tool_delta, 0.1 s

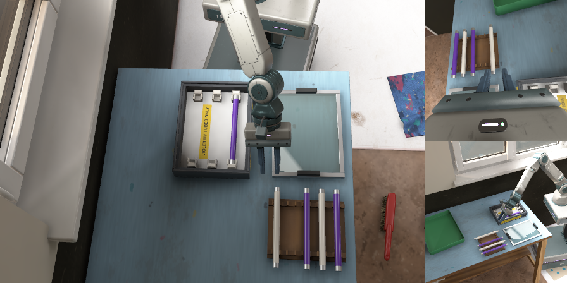R 36 1263 442, 3 76 -65, -99 9 6, 26. Camera 1381, -8 92 38, 100 9 0

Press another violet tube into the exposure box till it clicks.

R530470531502500502500
